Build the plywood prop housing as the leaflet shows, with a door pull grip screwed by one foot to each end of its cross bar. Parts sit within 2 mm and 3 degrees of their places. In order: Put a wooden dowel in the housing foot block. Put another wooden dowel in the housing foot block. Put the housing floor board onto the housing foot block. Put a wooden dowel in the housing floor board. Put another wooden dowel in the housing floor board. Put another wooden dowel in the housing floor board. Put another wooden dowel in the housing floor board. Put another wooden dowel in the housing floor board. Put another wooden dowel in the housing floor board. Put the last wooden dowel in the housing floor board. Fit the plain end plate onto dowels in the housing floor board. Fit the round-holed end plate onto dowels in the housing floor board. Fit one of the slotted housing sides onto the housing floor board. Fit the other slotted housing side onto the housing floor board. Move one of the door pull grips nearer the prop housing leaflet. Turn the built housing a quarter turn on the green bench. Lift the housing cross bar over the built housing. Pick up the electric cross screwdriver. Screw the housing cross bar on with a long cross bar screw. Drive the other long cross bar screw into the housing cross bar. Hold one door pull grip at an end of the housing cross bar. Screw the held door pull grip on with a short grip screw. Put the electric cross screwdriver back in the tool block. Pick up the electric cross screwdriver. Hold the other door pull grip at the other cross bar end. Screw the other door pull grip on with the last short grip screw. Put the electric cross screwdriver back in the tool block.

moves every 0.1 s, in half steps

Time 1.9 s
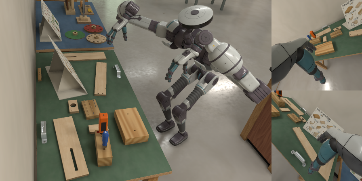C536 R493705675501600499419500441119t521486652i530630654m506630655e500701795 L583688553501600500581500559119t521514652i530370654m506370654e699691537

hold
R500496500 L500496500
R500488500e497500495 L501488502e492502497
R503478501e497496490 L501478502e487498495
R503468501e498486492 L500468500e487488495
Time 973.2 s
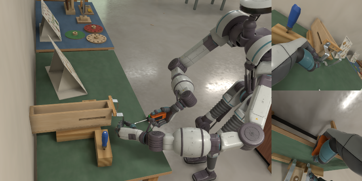C536 R561763539405505470509599488036t519530653i530586655m506588654e613742665 L513747504477535591595487529002t521459653i529437654m505435653e662704457

R502506499
R502506499
R502508499
R500512500499500498500
R500500500
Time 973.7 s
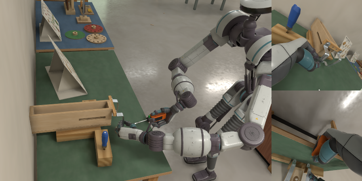C536 R561764539405504470508599487036t519529653i530585655m506587654e613742665 L513746504477535591595487529002t521459653i529437654m505435653e662704457

hold
hold
hold
hold
hold
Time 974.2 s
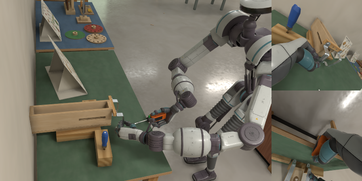C536 R561764539405504470508599487036t518529653i530585655m506587654e613742665 L513747504477535591595487529002t521459653i529437654m505435653e662704457

R500476500
R503452501499500498500
R499438498488500494500
R498444496480502490500
R497454493472502487500
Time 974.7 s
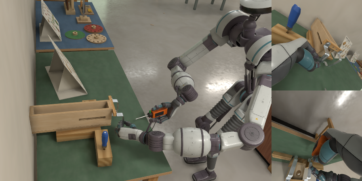C536 R561752539405506470513596477036t518529653i530585655m506587654e611741666 L513746504477535591595487529002t521459653i529437654m505435653e662704457

R496464491467502487500
R493472490464502486500
R495472489464502486500
R496472491465502488500
R496472491465502488500
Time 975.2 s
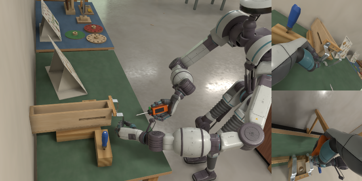C536 R560745536405509470524583449036t518529653i530585655m506587654e615743670 L513747504477535591595487529002t521459653i529437654m505435653e662704457

R496472491463502487500
R496472491464502486500
R496474491464502486500
R494472492465502488500
R497474493465502488500
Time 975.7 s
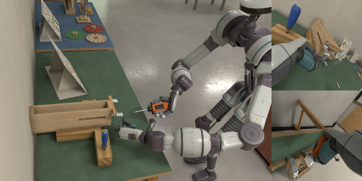C536 R558738534405511470531559425036t518529653i530585655m506587654e621746672 L513747504477535591595487529002t521459653i529437654m505435653e662704457

R496472491464502486500
R496474491464502486500
R493474490465502488500
R491480486465502488500
R489484481464502486500
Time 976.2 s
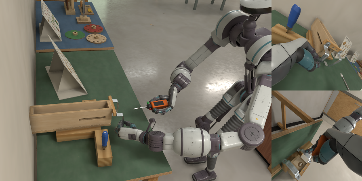C536 R557732531406513468534532411036t519529653i530585655m506587654e628750672 L513746504477535591595487529002t521459653i529437654m505435653e662704457

R485490478464502486500
R483490479465504488500
R485494478465504488500
R484492476464502489500
R484492476464502489500
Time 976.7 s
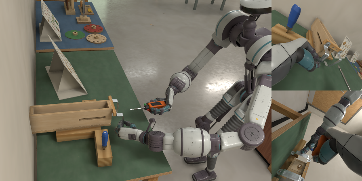C536 R552730524407515466533494406036t519529653i530585655m506587654e637756665 L513747504477535591595487529002t521459653i529437654m505435653e662704457

R482492477464502486500
R484492476464502486500
R482492477465504488500
R486494476465504488500
R484492476465502488500
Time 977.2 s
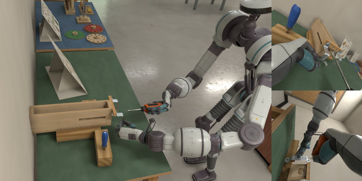C536 R548728519408515464528464411036t518529653i530585655m506587654e647760654 L513747504477535591595487529002t521459653i529437654m505435653e662704457

R478492477470502488500
R471494481476502492500
R465496483487502495500
R465500488495500498500
R472500491
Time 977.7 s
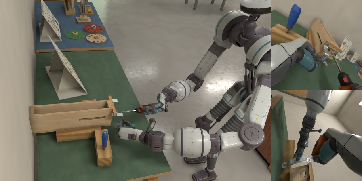C536 R539728514408515463524447419036t518529653i530585655m506587654e646759646 L513747504477535591595487529002t521459653i529437654m505435653e662704457

R478502495
R488498497
R495498498
R499498498
hold
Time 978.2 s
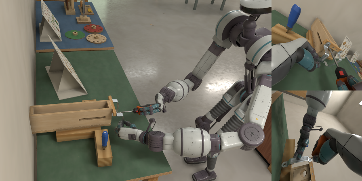C536 R537728513409515462525447419036t518529653i530585655m506587654e643758645 L513747504477535591595487529002t521459653i529437654m505435653e662704457

hold
hold
hold
Rt501528493i500484496m501491497
hold
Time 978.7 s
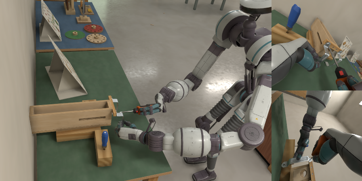C536 R537728513409515463525447419036t518529653i531585655m506587654e643758645 L513747504477535591595487529002t521459653i529437654m505435653e662704457

R499498503
hold
hold
R502498499
hold
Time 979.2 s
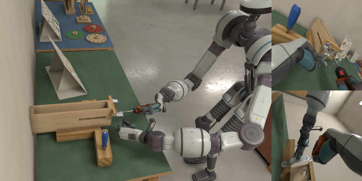C536 R537728513409515463525447419036t519529653i531585655m507587654e643758646 L513747504477535591595487529002t521459653i529437654m505435653e662704457

hold
hold
hold
hold
hold
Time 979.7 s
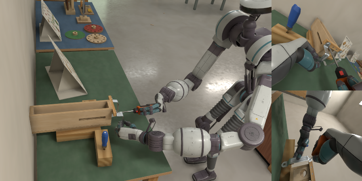C536 R537728513409515463525447419036t519529653i531585655m507587654e643758646 L513747504477535591595487529002t521459653i529437654m505435653e662704457

hold
hold
hold
R496498500t502528493
R491496500t504538488i499477493m500487496
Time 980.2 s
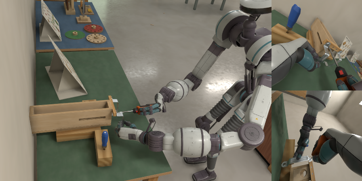C536 R536727513408515463525447419036t519530653i531585655m507587654e643758646 L513747504477535591595487529002t521459653i529437654m505435653e662704457

R490496498t504541486i499475492m500486495
R492498497t504542486
R495500498t504542485
Rm500486495
R498500501
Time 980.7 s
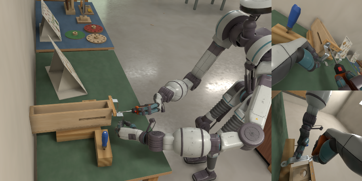C536 R535727512409515462525447419035t519530653i531585655m506587654e641757645 L513747504477535591595487529002t521459653i529437654m505435653e662704457

hold
hold
hold
hold
hold
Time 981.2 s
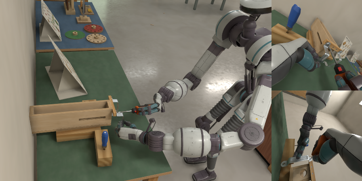C536 R535727513409515462525447419035t519530653i531585655m506587654e641757645 L513747504477535591595487529002t521459653i529437654m505435653e662704457

hold
hold
hold
hold
hold
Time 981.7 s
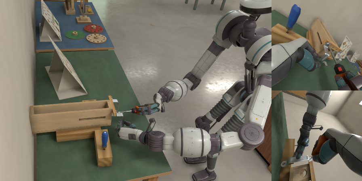C536 R535727513409515462525447419035t519530653i531585655m506587654e641757645 L513747504477535591595487529002t521459653i529437654m505435653e662704457

R491500500
R480500501 L500500500
R471498500 L500502500
R464500499t507542485m500486496 L500504500
R461502497
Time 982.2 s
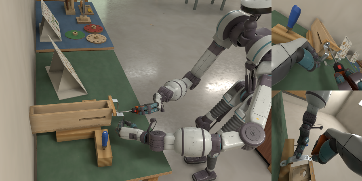C536 R534727513409514461526446420035t525531653i531587655m506586654e639757646 L514746504476535591595487529002t521458652i529436654m505434653e662705457

R456504497 Lt503479493i500516493
hold
hold
hold
hold
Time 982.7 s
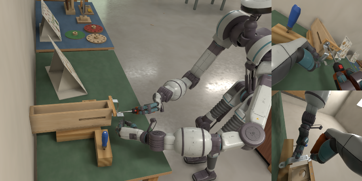C536 R534726513409513461527446420034t531532653i531588655m506584653e638756647 L514746504477535591595487529002t521458653i532437654m505435653e662705457

Li497514494
hold
hold
hold
hold
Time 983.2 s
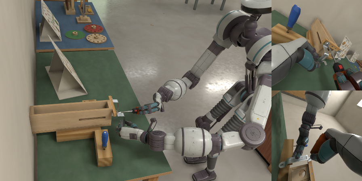C536 R534726513409513461527446420034t531532653i531588655m506584653e638756647 L514746504477535591595487529002t521458653i531437654m505435653e662705457

hold
R456508497
R470508497 L487508495
R486508498 L482510495
R488508497 Li498515493m501508496
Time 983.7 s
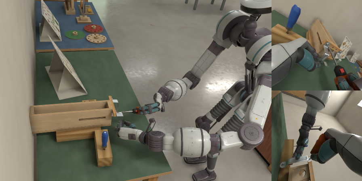C536 R535727513409514461526446420034t528532653i531588655m506585654e639757647 L512747504477534591595487529002t520459653i531438654m506435653e661705458

hold
Lt505477493i498514494
hold
hold
hold
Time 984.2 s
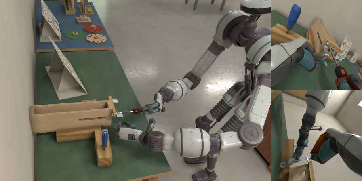C536 R536727513409514461526447420034t528532653i531588655m506585654e640757647 L512747504477535591595487529002t520459653i529438654m506435653e661705458

R482502500
L496504500
L493506499
hold
L496506500
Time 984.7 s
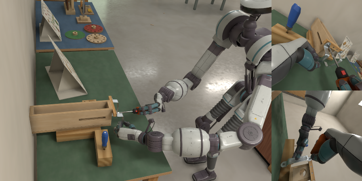C536 R535727513409514462525447419034t528531654i531588655m506585654e641757646 L512747504477535591595487529002t520459653i529438654m506435653e661705458

hold
hold
hold
hold
hold
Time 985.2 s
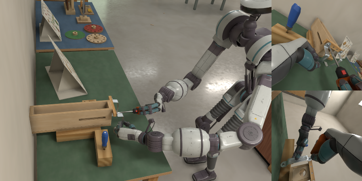C536 R536727513409514462525447419034t527531654i531588655m506585654e641757646 L512747504477535591595487529002t520459653i529438654m506435653e661705458

R492500497 L499502498
R500498500 L499500498501500497500
R502498499
R502498499 L500500500
hold
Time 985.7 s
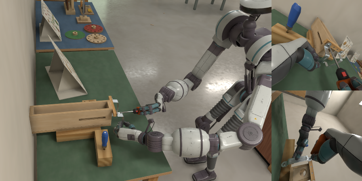C536 R536727513409515462525447419035t527531654i531587655m506585654e642758646 L511748504477535591595486529002t520460653i529438654m506435653e661705458

hold
hold
hold
hold
L500498500
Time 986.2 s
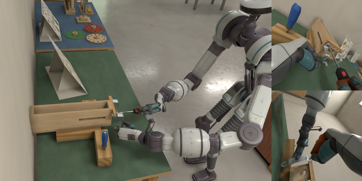C536 R536727513409515463524447419035t527531654i531587655m506585654e642758646 L512747504477535591595486529002t520460653i529438654m506435653e661705458

L502498499
L502498499
hold
Lt506476492m500507497
hold
Rt500537487i498475493m500490497
R498496501t499535488i498477493 L500498500
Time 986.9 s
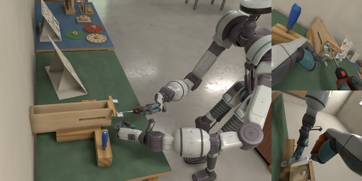C536 R536727513409515463524447419035t527531654i530588655m506585654e642758646 L512747504477535591595486529002t520459653i529438654m505435653e661705457

R498494501t499532490i498478494m500491497
Rt499531490i499479494m500492497
R500496500t498530491i500479495
R500496500t498529491i500480495m501493498
hold
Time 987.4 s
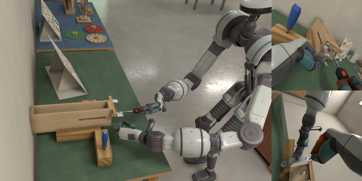C536 R536727513409515462525447419035t527531654i530587655m506585654e642758646 L512747504477535591595486529002t520459653i529438654m505435653e661704457

Rt498528492i500481495
hold
hold
R504498503
R509498505
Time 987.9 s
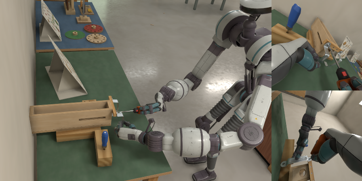C536 R537726513409515462525447419035t526530654i531587655m506585654e642758646 L512747504477535591595486529002t520459653i529438654m505435653e661704457

R513498505 L502500499
R515498504
R521498503
R527498505
R525498506
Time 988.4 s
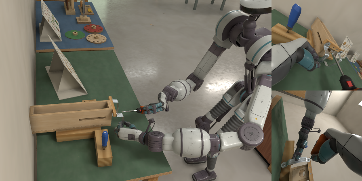C536 R542726515409515463525447419035t526530654i531587655m506585654e647759647 L512747504477535591595486529002t521459653i529438654m505436653e661705457

R519498507
R511498504
R505500502
hold
hold
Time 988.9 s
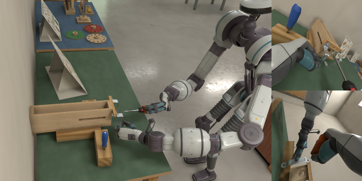C536 R544726515408515463525447419035t526530654i531587655m506585654e649760647 L512747504477535591595486529002t521459653i529438654m505436653e661705457

Rt500528492i499482496
hold
hold
R498496519 L504498500
R493492537 L510498502
R489490547 L513498505
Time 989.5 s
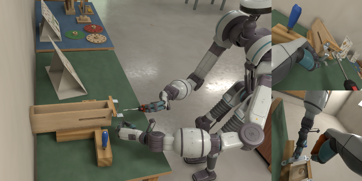C536 R543726518408515463524447419035t526530654i530587655m506585654e648760651 L513747504477534591595486529002t521459653i529438654m505436653e662704457

R490488549e495498540 L514498506
R490490549 L513498505498500501500
R489490547 L515498504
R488490548 L517500503501500497500
R489490547 L518500505501500493500
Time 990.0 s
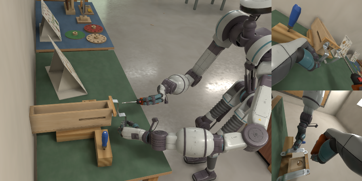C536 R540723531409515462525447419035t526530654i530587655m506585654e646759662 L517747505477535591595486529002t521459653i529437654m505436653e666703455

R490492549 L513500505502500490500t504476491m501505497
R490490549 L509496505504500489500
R488490550 L507498501505500487500
R488490548 L506498499505500487500
R489490547 L505500502505498487500
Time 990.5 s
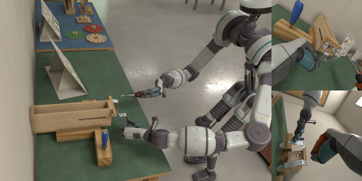C536 R538721544409515462525447419035t526530654i530587655m506585654e643756675 L520746506480534592592475529002t521458653i529437655m506435653e666699452

R489490547 L505500502505498487500e495474489
R489490547 L507498501504498485500
R490490545 L507496501505500487500
R494494534 L508500503505500487500
R496496524 L505500502505500487500
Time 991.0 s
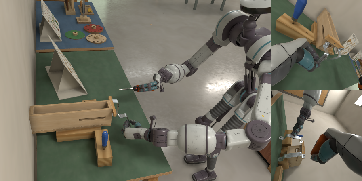C536 R535719555409515462525447419035t526530654i530587655m506585654e641753687 L521747506483532593588463529002t521458653i529437655m506435653e665693450

R497496512 L505498502505498487500
R499496507 L505498502505498487500
L506498504505500487500
L508500503504500485500
L507500501504498485500
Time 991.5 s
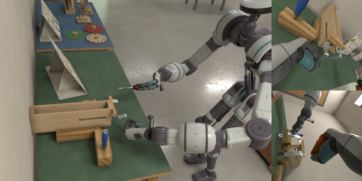C536 R535719557409515462525447419035t526530654i530587655m506585654e641752689 L523746507486530594582451528002t521458653i529437655m506435653e663690449

L507496501505498487500
L508500503506500486500t503478492i500516492
L505498502506498486500
Rt501528492m499493498 L507500501506498484500
L508502503506496484500
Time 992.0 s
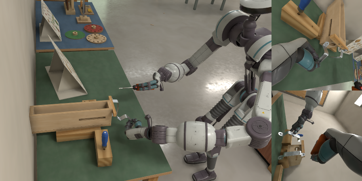C536 R535719557408515463525447419035t526530654i530587655m506585654e641752688 L525746507488527596575439527002t521458653i528436654m506435653e662687448

L511502504507496483500
L511502504509496482500e496486495
L510502502508496480500
L510502502508494480500
L508500503509494482500
